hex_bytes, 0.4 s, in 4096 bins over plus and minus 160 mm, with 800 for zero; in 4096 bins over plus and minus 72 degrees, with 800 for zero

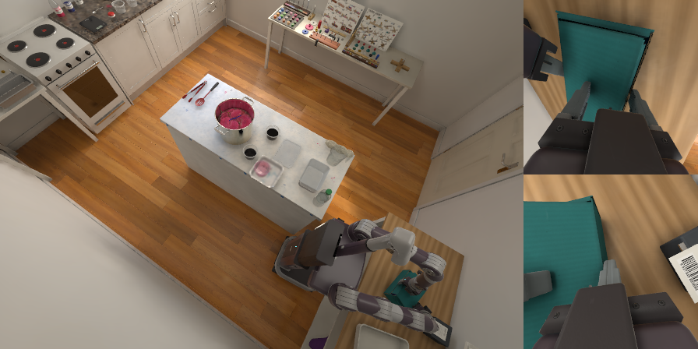R 1139 1564 -205, 43 84 34, 62 0 -78, 0. L 1060 1531 -105, 20 96 -18, -60 27 75, 72. Base. Camera 1635, 7 91 40, 100 -8 0

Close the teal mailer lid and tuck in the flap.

800800800800800800FFF8068948A67C380C7FF1A8800800800
